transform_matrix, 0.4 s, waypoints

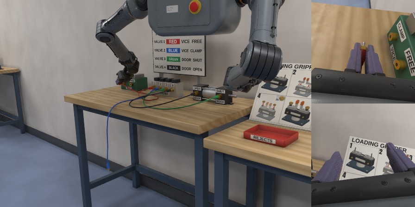R 292 -147 1066, 99 2 17, -4 -93 36, 94. L 387 822 923, 19 82 -54, 97 -24 -2, 14. Base. Camera -1043 -644 1230, 76 62 -22, 62 -78 -4
right matrix: -0.166 -0.042 0.985 0.292 0.359 -0.933 0.021 -0.147 0.918 0.357 0.170 1.066; gripper: 0.094
left matrix: 0.145 0.970 0.193 0.387 0.519 -0.240 0.820 0.822 0.842 -0.019 -0.539 0.923; gripper: 0.014
base: 0.000 0.000 0.000

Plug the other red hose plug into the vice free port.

right matrix: -0.166 -0.043 0.985 0.292 0.359 -0.933 0.020 -0.147 0.918 0.357 0.170 1.066
left matrix: 0.316 0.859 0.402 0.388 0.440 -0.508 0.741 0.818 0.841 -0.057 -0.538 0.929; gripper: 0.000
